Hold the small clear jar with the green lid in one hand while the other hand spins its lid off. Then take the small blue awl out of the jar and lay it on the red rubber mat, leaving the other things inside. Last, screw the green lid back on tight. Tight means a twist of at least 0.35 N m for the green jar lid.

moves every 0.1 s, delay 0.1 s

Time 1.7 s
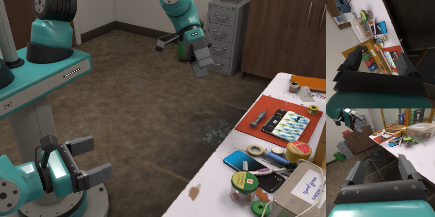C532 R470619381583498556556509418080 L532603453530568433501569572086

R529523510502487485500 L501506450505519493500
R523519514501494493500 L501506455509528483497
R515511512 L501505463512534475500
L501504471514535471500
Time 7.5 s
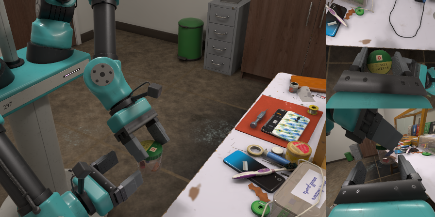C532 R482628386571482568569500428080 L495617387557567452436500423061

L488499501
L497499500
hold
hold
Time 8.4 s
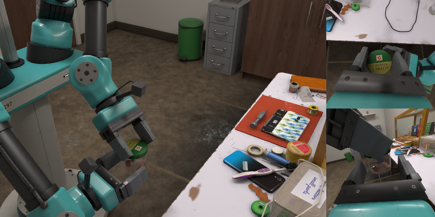C532 R485628389571482568569500428077 L489617388556567451435500424061

R509497509
R503499503
hold
R500500500500500500460
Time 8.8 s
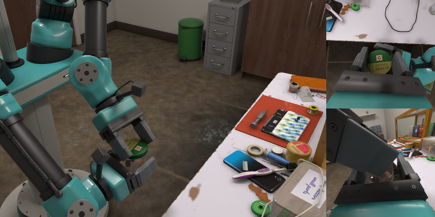C532 R490626393571482568569500427077 L489617387556567451435500424061

R500500500500500500460
R500500500500500500460
R500500500500500500460
R501500500500500500460
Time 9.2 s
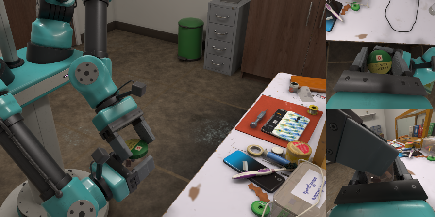C532 R490626393571482568569500428057 L489617387557566451435499424061

R501500500500500500490
R500500499500500500490
R500500499500500500490
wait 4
L499500501501500500513
hold
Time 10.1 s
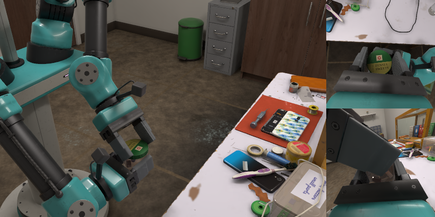C532 R490626393571482568569500428056 L489617387557566451435500424061

hold
hold
L500500500502500503500
L500499501506500507500
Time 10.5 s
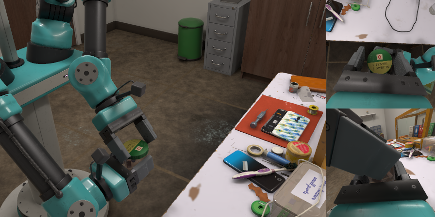C532 R490626393571482568569500428056 L489617388557567452435500424074

L499498501509500510500
L499497500510500511500
L499498501510500511500
L498499501510501510500
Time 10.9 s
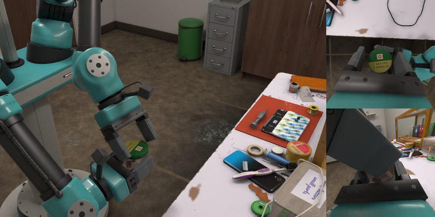C532 R490626393571482568569500428056 L489616388547579460435500424074

L498500501510501510500
L498500501510500511500
L498501501511500512500
L498503502514500514500
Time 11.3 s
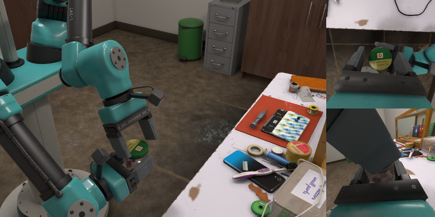C532 R490626393571482568569500428056 L488616388533590471434500425074

L497506503516500517500
L496506502515501517500
L498505502514501515500
L499504502510500511500
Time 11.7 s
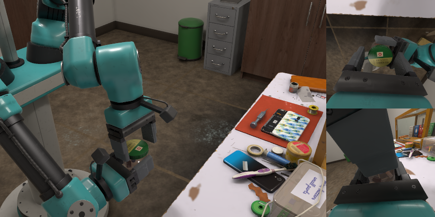C532 R490626393571482568569500428056 L487618389510599491433500426074

L499503501505500505500
hold
hold
hold
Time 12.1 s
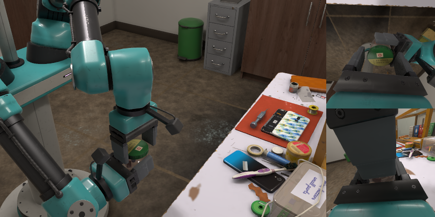C532 R490626393571482568569500428056 L486619389500600500432500426074

L499501501500500500494
L498502501500500500460
L498501501500500500460
L499501500500500500460
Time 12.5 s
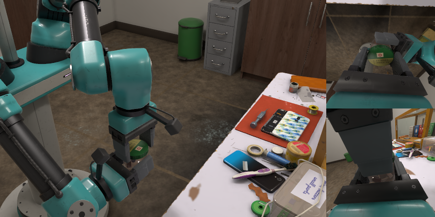C532 R490626393571482568569500428056 L486619390500600500433500426062

L499500500500500500490
L499500500500498500490
L499500500500492500490
L500501500500483500500
R502500500 L500500500500471500500
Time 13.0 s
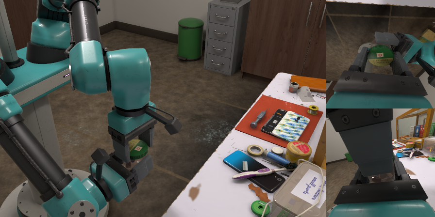C532 R489626393570482569570500429056 L486619390500600500435500424061

L500500500500460500500
L500500500500453500500
L499500500500449500500
L499500500500449500500
